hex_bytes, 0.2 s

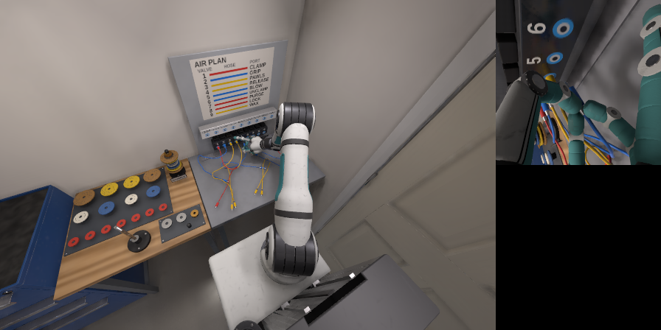R -18 742 782, -71 53 47, -13 56 -82, 7, tips 0 -8 129, 96 -32 142, 10 9 132, -10 9 132, -89 -29 145. Base. Camera 820, 0 77 64, 100 0 0

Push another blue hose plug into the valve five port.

8007E28217FC7F57E2FFF800800800800800800800800800800800800800800800800800800
